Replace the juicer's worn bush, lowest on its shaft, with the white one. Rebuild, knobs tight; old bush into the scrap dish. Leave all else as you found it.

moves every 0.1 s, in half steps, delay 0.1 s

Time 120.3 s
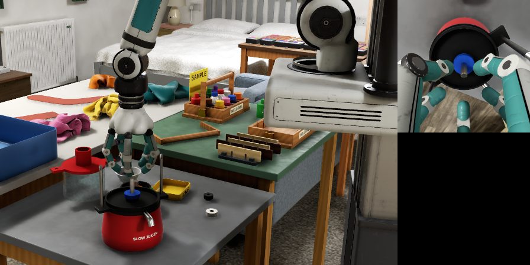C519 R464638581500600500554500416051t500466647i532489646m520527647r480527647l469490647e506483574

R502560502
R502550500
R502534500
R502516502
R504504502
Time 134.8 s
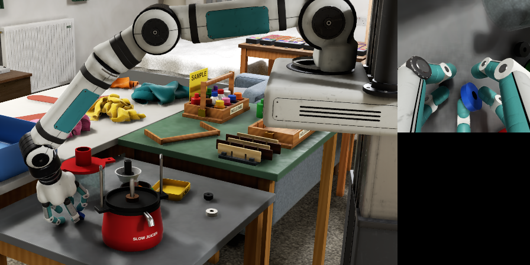C519 R419679604516585550595500469040t500472647i527492647m516523646r483522647l473491647e481553568

R500498496
R500498494
R500498492
R499498490
R499498488
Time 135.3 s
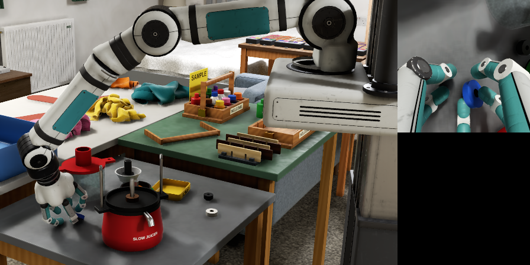C519 R418679602516585550595500469040t500472647i526492647m516523646r483523647l473491647e481553567

R497498488
R497498488
R497496488
R497496488
R497498488
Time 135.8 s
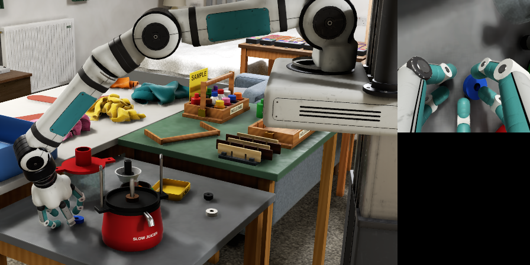C519 R417679599516585550595500469040t500472647i526492647m516523646r483522647l473491647e481554566

R499498490
R502498494
hold
R502498502
hold
Ri501499500m501500500
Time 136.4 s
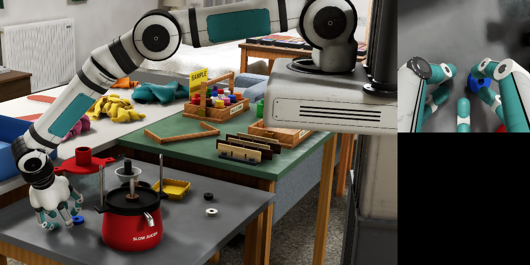C519 R417679597516585550595500469040t500472647i526492647m516523646r483522647l473491647e481555564

R504486502t500498500i502499500m502501500r499502500l498499500
R504466502
R508438500494506502500
R518414497482518507500m500501500
R530402494475526511500
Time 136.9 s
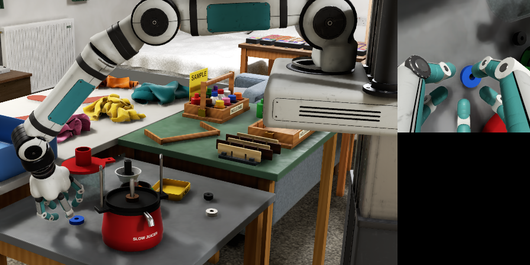C519 R418670596516587546594500466044t500470647i528491647m518524646r482524647l471490647e480547565

R544400491471526514500
R555406487473526514500
R563410482473528514500
R571418480473528514500
R577424480475528515500
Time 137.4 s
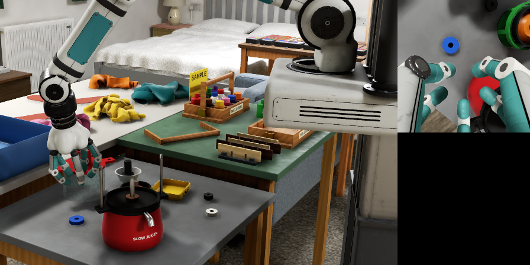C519 R430646592512597520583501444044t500470647i528491647m518524646r482524647l471490647e487511571

R585432477475528517500
R591440475477528519500
R595458472483526515500
R596478470490526507500
R583512473496526500500
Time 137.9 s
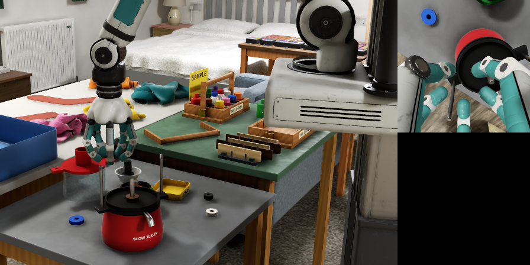C519 R453632585499600501567501426044t500470647i528491647m518524646r482524647l471490647e505484574

R561544480500526498500
R535564490500520498500
R516568497500510500500
R504566502
R502562502
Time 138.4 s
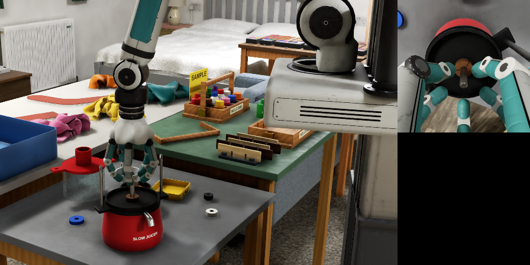C519 R464645581500600500554500416044t500470647i528491647m518524646r482524647l471490647e503486574

R502552500
R502538500
R502522502
hold
R502500502
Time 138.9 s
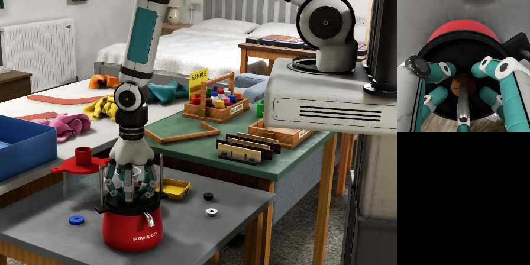C519 R464656581500600500554500416044t500470647i528491647m518524646r482524647l471490647e496496575

hold
Ri499500500
Rt500504500i496501500m498497500r502497500l504502500
Rt500505500i495501500r503496500l505502500
Rt500505500i495502500m497496500r503496500l505502500
Rt500505500i495502500m497496500r503496500l505502500
Rt500505500i495502500m497496500r503496500l505502500
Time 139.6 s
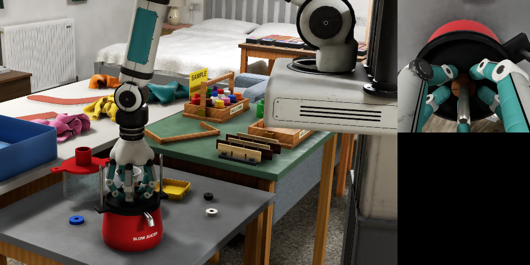C519 R464656581500600500554500416036t500475647i524492647m516522646r485521647l475492647e496496575

Rt500505500i495502500m497496500r503496500l505502500
Rt500500499i494502500m497496500r500499500l503501500
Rt500504498i494502497m497496498r503495497l506502497
Rt500510495i487504492m493490493r509488492l514504492
Rt500515492i481506487m489484488r513483488l521506487
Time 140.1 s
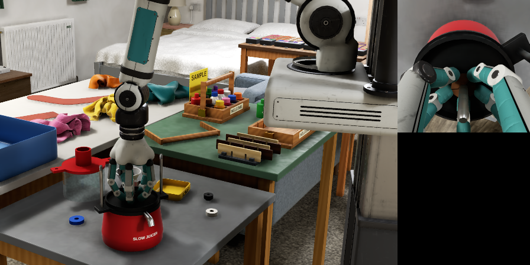C519 R464656581500600500554500416028t500478646i520494647m513518647r486518647l479493647e496496575

R502494500t500511495i484505491m491488492r511486492l517505491
R502484500r510487492
R502478500t500512494i484505491m490488492r511486491l517505490
R502476502t500514493i482506489m489486490r512484489l520506488
R502482502t500515492i479507487m488485489r513482488l522506487
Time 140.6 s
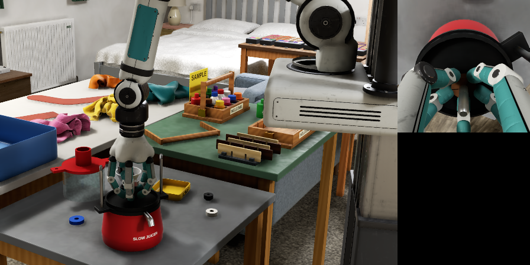C519 R464654581500600500554500416026t500479646i519494646m513517646r487517646l480494647e497495575

R502486500m487484488r514482487l523506486
R502490500t500515492i479507487
hold
hold
R502488502
R502474502
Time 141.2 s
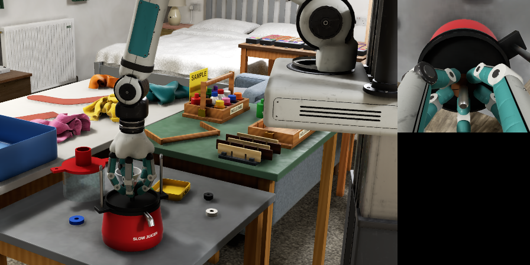C519 R464652581500600500554500416026t500480646i519494646m513516646r487517646l480494647e498493575

R502460500
R502448500
R502448502
R502456502
R502472500
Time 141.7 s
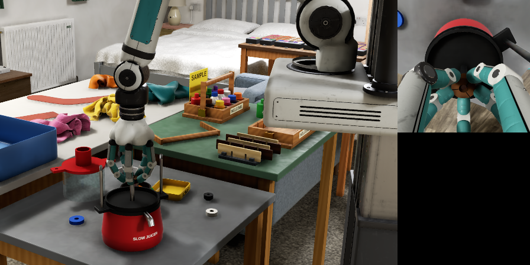C519 R464643581499600500554501416026t500480646i519494646m513516646r487517646l480494647e503486574

R504488500m486485489
R502502502
R502504502t500511495i485505492m490490493r509487492l517503491
hold
R504484504500508500500m490490493
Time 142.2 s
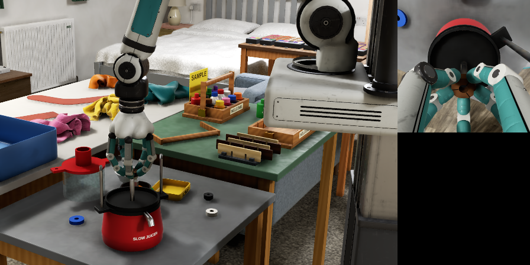C519 R464640581500600500554500416026t500480646i519494646m512517646r487517646l480494646e505484574

R504464508500520500500t500511494
R510452529500542500500
R519452559500564500500
R527470587498580500500t500512494i483504490m490488492r512486491l518505490
R530496600498586500500t500514493i481505489m489486491r513485490l520506489
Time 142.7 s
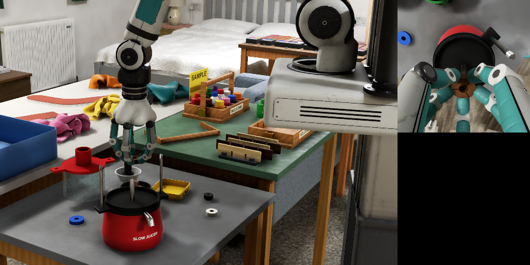C519 R466631587500600500527501404026t500479646i519494646m512517646r487517646l480493647e512478576

R530518604500588500500t500515492i479506487m487485489r514483488l522507487
R530530602502588500500t500516492i478506487r514482487l523506486
R532538600502588500500m486485489
R532542598500588500500i479506487
R531548594500588500500
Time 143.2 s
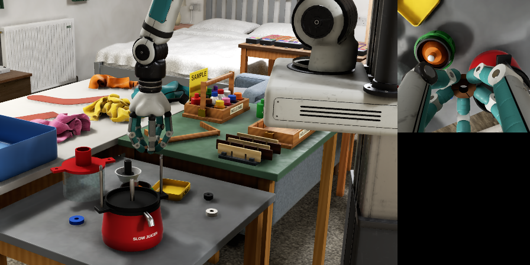C519 R473636614500600500449500414026t500480646i519494646m512517646r487517646l480494646e514482592

R529552592500588500500
R527556591502590500500
R527560589502590500500
R525566581502586500500
R524568575500584500500
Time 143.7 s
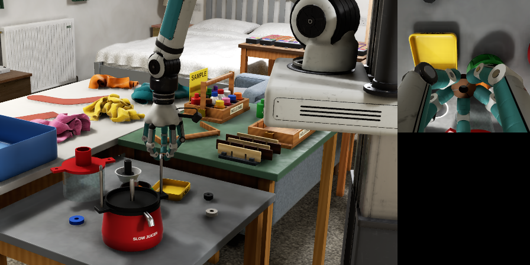C519 R480651639500600500402500479026t500480646i519494646m512517646r487517646l480494646e513495611

R519562557500570500500
R512552533502550500500
R505532514502528500500
R502512504
hold
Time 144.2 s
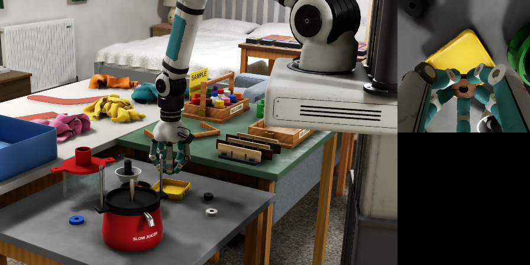C519 R484666652500600500406500533026t500480646i519494646m512517646r487517646l480494646e513510622

hold
hold
hold
R500498496
hold
hold
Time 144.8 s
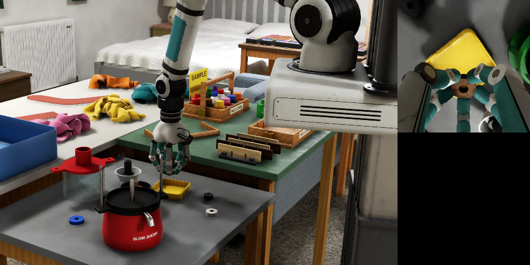C519 R484666651500600500406500533026t500480646i519494646m512517646r487517646l480494646e513510622

hold
R502514498
R504530496
R504546496
R502550498
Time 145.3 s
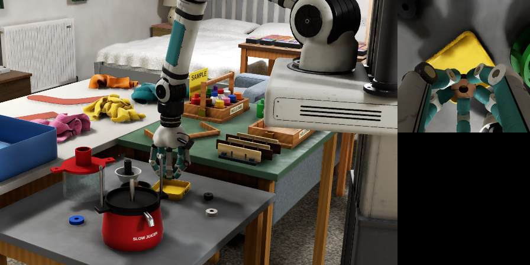C519 R484671651500600500406500533026t500480646i519494646m512517646r487517646l480494646e512513622

R502542498
R502528498
R502520498
R502516498
R500508500
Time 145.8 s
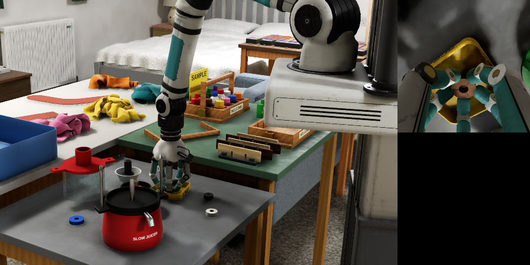C519 R484680651500600500406500533026t500480646i519494646m512517646r487517646l480494646e510522625

Ri479506488r515482487
hold
R502498498
Rt499512494i484504491m489488492r512486491l518504490
Rt500504498i494502497m496496497r504495497l506502497
R502496500t500499500i501500500m500501500r499500500l499500500
hold
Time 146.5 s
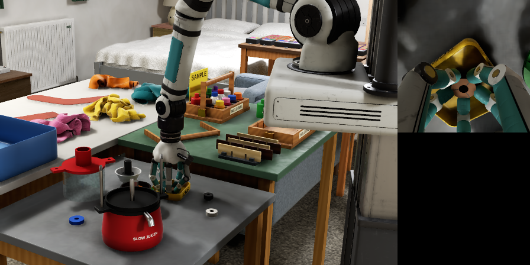C519 R484681651500600500406500533027t500480646i519494646m512517646r487518647l479494647e509523625

Rt500499500m500500499r500500499
Ri500500499m500500499r500500499l500500499
Rt500498500i502499500m501502500r499502500l498499500
Rt500498499m502502500r499502500l498499499
Ri502499500l499499500
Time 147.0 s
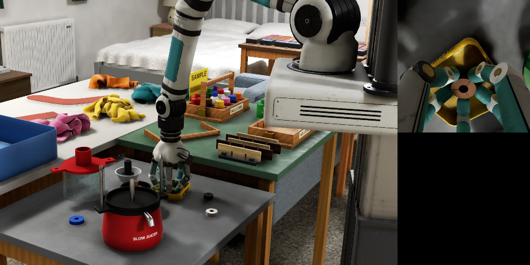C519 R484681651500600500406500533031t500477647i521493646m514519646r485520647l477493647e510523625

Rt500499500i502499500
Rm500500501
Rr501500500
hold
R502496498i501500500
R502490498
R500478498
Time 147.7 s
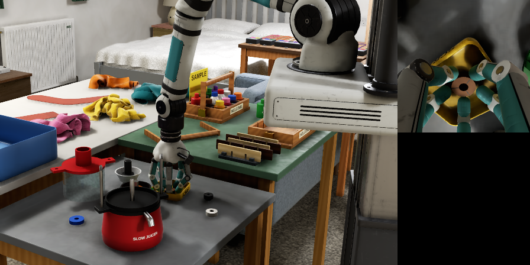C519 R484680651500600500406500533034t500475646i524492646m515520647r485521646l476492647e510522625

R500466498
R502462500t500499500
R502466500
R502478500
hold
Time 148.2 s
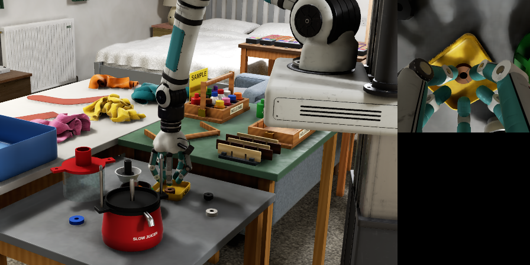C519 R484673651500600500406500533035t500474646i524492646m515520647r485521646l476492647e511516623

hold
hold
hold
R513492485t500498500i502499500m501502500r499501500l498499500
R526486470t500496500i505498500m503504500r497503500l496498500
R541482454
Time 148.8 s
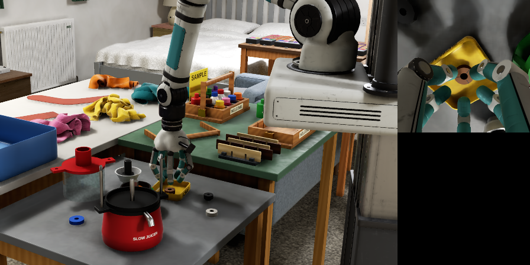C519 R486671649500600500406500533037t500473646i525492646m515521647r485521646l475492647e511514623

R551478443l497499500
R560476434t500499500
R564478430
R566482428
R564484428
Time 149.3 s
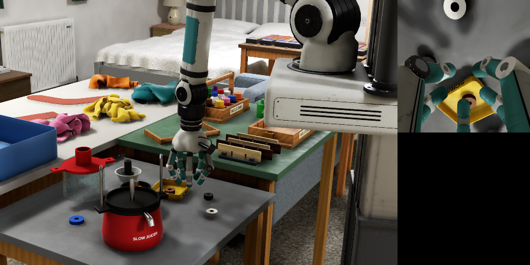C519 R500666633500600500406500533044t500470646i529491646m518524647r482524647l472490647e514504619

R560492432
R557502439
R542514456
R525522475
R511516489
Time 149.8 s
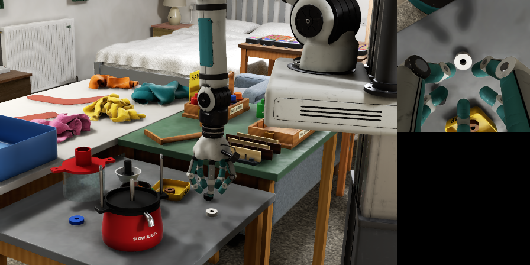C519 R514667618500600500406500533044t500470646i529490646m518524647r482524647l472490647e514502618

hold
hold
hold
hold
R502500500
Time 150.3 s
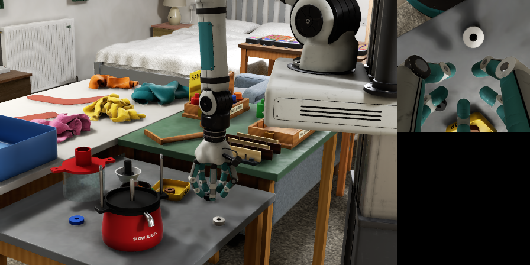C519 R515668617500600500406500533044t500470646i529490646m518524647r482524647l472490647e514504619

hold
R502500500
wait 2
R505494484
R512488465
R517486449
R519488441
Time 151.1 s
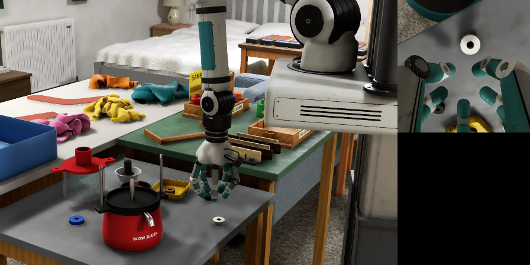C519 R516667613500600500406500533044t500470646i529490646m518524647r482524647l472490647e513503617

R515502451
R510514469
R507514486
R504504496
hold
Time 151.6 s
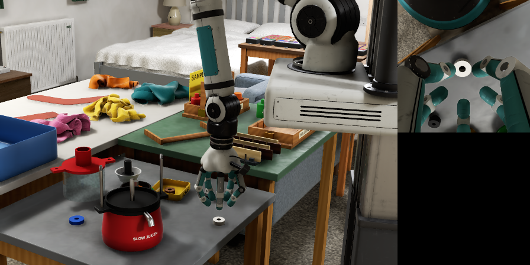C519 R519669604500600500406500533044t500470646i529490646m518524647r482524647l472490647e508505613

hold
R502518500
R502538502
R502550504
R502552504
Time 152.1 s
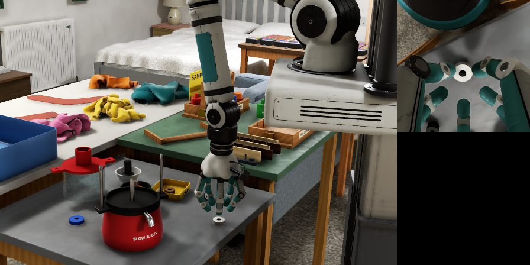C519 R519674604500600500406500533044t500470646i529490646m518524647r482524647l472490647e506510615

R502542502
R502528500
R502514500
hold
hold
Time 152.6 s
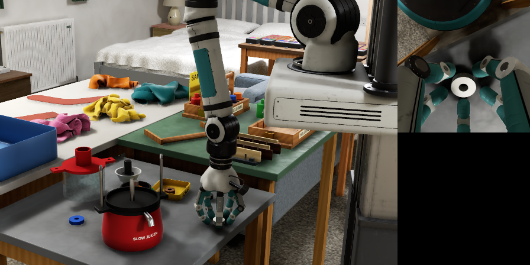C519 R519682605500600500406500533044t500470646i529490646m518524647r482524647l472490647e504520618

hold
Rt500503500i497501500m498497500r502497500l503501500
Rt500505500i496502500m497496500r503496500l505502500
Ri496502500m497496500r503496500l505502500
Rt500505500i495502500m497496500r503496500l505502500
Rt500505500i495501500m497496500r503496500l505502500
Rt500505500i495501500m497496500r503496500l505502500
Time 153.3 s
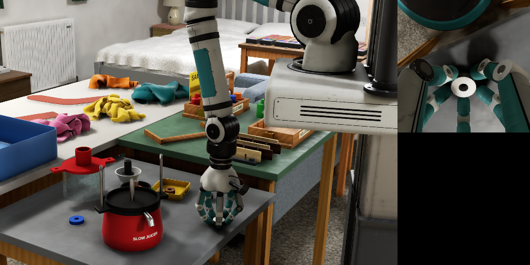C519 R519682605500600500406500533033t500475646i524492647m515520647r485520647l477492647e504520618

Rt500501500i495501500m497495500r503496500l505502500
Rt500501499i498501499m498498499r502498499l502501499
Rt500508496i490503495m493491494r507491494l510503494
Rt500514493i483506490m488485489r511485489l518506489
Rt500517491i478507486m486481486r514481486l522507486
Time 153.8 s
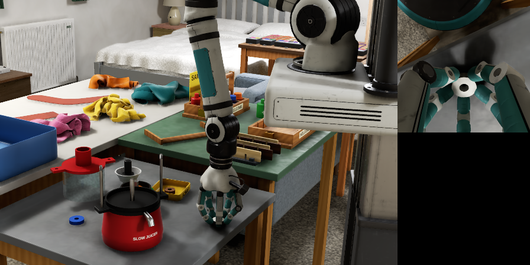C519 R519682605500600500406500533027t500478647i521493647m513518647r487517647l480494647e504520618

Rr513482487l521507487
R502488500500498500500
R500468500500494500500i479506488
R500442498500480500500r514483488
R496416496500460500500
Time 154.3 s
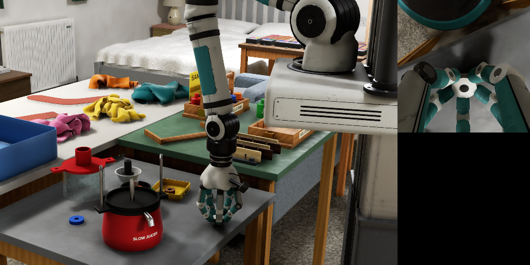C519 R519680605500600500405500532025t500479646i520494646m512517646r487516646l481494646e505517617

R490398495500442500500
R481392491500426500500
R473394488500418500500
R465396484500416500500
R455400479500416500500
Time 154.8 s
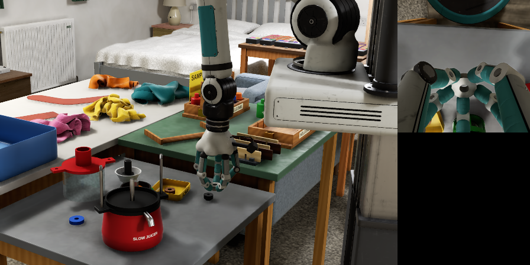C519 R515654603500600500403500477025t500479646i520494646m512517646r487516646l481494646e513490604

R442408473500416500500i479505488r515484488
R430420470500416500500
R420432465500416500500
R412446463500418500500
R405462459498418500500
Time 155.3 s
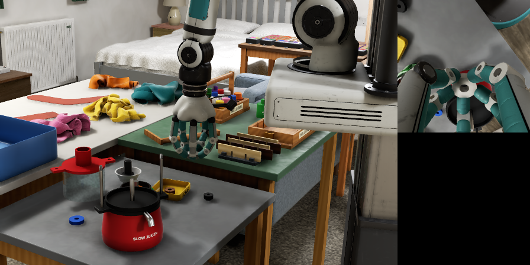C519 R498631596500600501446500416025t500479646i520494646m513517646r488516646l481494646e524471583

R401482458498418500500
R401502458500416500500
R408524461500418500500
R420546465498422500500
R442558475498434500500
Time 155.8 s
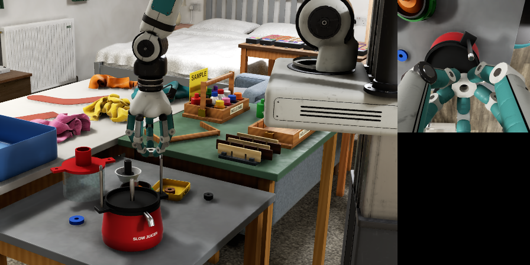C519 R472629584500600501519501402025t500479646i520493646m513517646r488516646l481494646e516474574

R471554488500454502500
R492538496500474502500
hold
R502502502
hold
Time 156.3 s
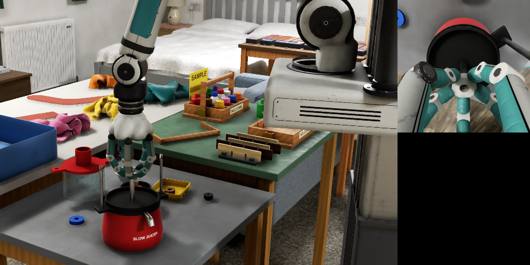C519 R464640580501600500554500416025t500479646i520493646m513517646r488516646l481494646e505484573

hold
hold
hold
R502498504
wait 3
R502508500t500521487i472507481m482476480r519478481l527509482
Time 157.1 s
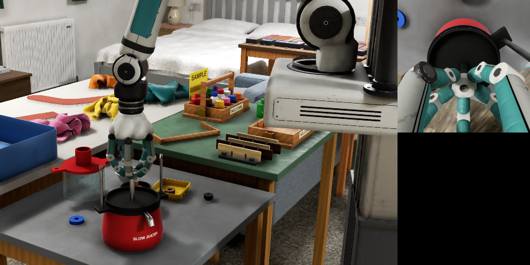C519 R464640581500600500554500416025t500479646i520493646m513517646r488516646l481494646e505484574

R502518500t500522487i470508480m481475479r520477480l528509481
R502522502i470508479m480475478r520476479l528509480
R502524502
R502530502
R504540502
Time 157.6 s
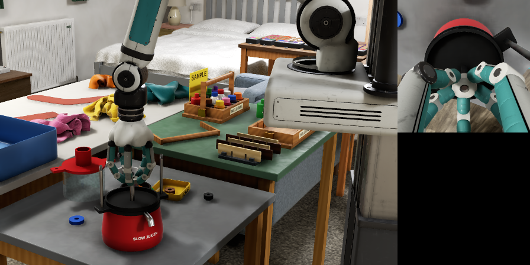C519 R464645581500600500554500416025t500480646i520494646m513517646r488516646l482494646e502487574

R504546502
R502544502
R502536502
R504528502
R504524502
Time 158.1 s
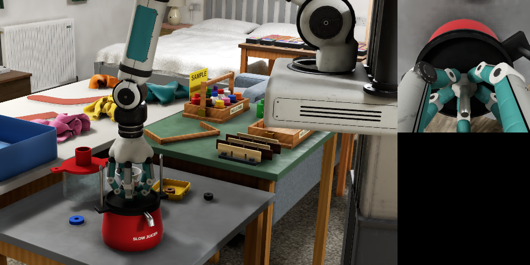C519 R464655581501600500554500416025t500480646i520494646m513517646r488516646l482494646e496495575

R502522502
Ri471509480m481475479r518475479l529509479
hold
R504510502
R504502502
